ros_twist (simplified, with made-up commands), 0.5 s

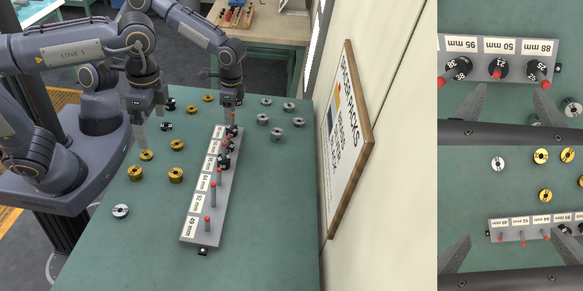R 409 -178 1179, 0 0 -100, 0 100 0, 110. L 547 138 1003, 1 0 -100, 4 100 0, 64. Base. Camera 670 -739 1666, -13 73 -67, 98 19 1

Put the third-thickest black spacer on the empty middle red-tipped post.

right_twist: {linear: {x: 0.000, y: 0.000, z: 0.000}, angular: {x: 0.00, y: 0.00, z: 0.00}}
right_gripper: {position: 0.110}
left_twist: {linear: {x: -0.009, y: 0.217, z: -0.018}, angular: {x: -0.01, y: 0.00, z: 0.11}}
left_gripper: {position: 0.064}
cmd_vel: {linear: {x: 0.000, y: 0.000}, angular: {z: 0.000}}
